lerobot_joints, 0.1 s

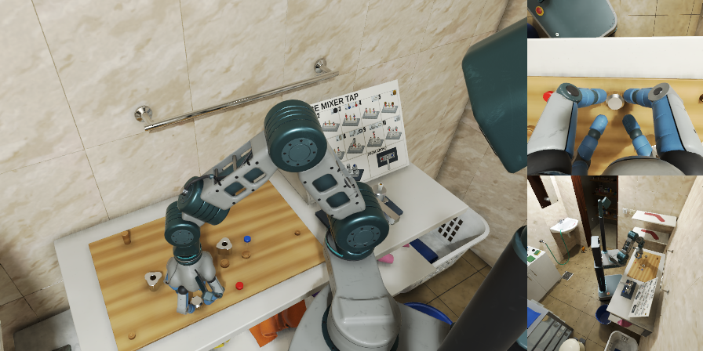R joints 59 -94 26 115 0 40 23, 436 64 48, 0 0 -100, 98 22 0, 42, tips 0 -30 158, 31 0 158, 0 30 158, -30 0 157. Torso joints 595. Base. Camera 55 463 916, 34 -66 -67, -88 -47 2
{"j1.pos": 58.8, "j2.pos": -94.1, "j3.pos": 25.7, "j4.pos": 114.7, "j5.pos": -0.2, "j6.pos": 39.7, "j7.pos": 22.7, "grip.pos": 26, "thumb_x.pos": 0.0, "thumb_y.pos": -30.5, "thumb_z.pos": 157.5, "index_x.pos": 30.7, "index_y.pos": 0.0, "index_z.pos": 157.5, "middle_x.pos": 0.0, "middle_y.pos": 30.3, "middle_z.pos": 157.6, "ring_x.pos": -30.3, "ring_y.pos": 0.0, "ring_z.pos": 157.1, "t1.pos": 595.0, "forward.pos": 0.0, "left.pos": 0.0, "turn_left.pos": 0.0}

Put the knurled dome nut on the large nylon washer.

{"j1.pos": 58.7, "j2.pos": -93.9, "j3.pos": 27.4, "j4.pos": 115.0, "j5.pos": -0.1, "j6.pos": 37.6, "j7.pos": 22.7, "grip.pos": 26, "thumb_x.pos": 0.0, "thumb_y.pos": -30.4, "thumb_z.pos": 157.6, "index_x.pos": 31.2, "index_y.pos": 0.0, "index_z.pos": 157.1, "middle_x.pos": 0.0, "middle_y.pos": 29.8, "middle_z.pos": 157.4, "ring_x.pos": -30.5, "ring_y.pos": 0.0, "ring_z.pos": 157.0, "t1.pos": 595.0, "forward.pos": 0.0, "left.pos": 0.0, "turn_left.pos": 0.0}
